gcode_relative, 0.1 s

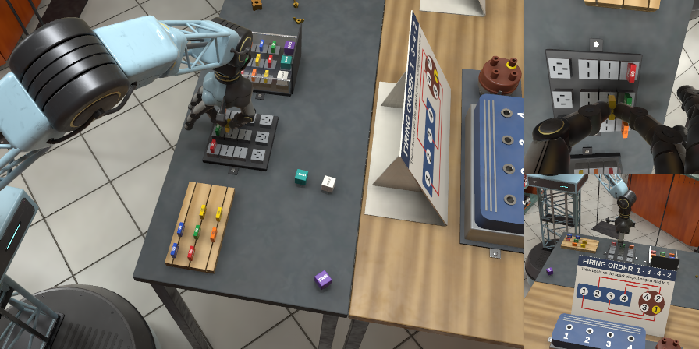R 466 602 96, -10 -1 -99, -99 -5 10, 2, tips 0 -13 175, 30 94 177, 0 12 177, -30 100 174. Camera 795 -154 1177, -17 49 -85, 97 24 -5

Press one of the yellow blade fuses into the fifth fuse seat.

G91 G1 X0.0 Y1.9 Z-6.4 A0.0 B0.0 C0.0 S0.0
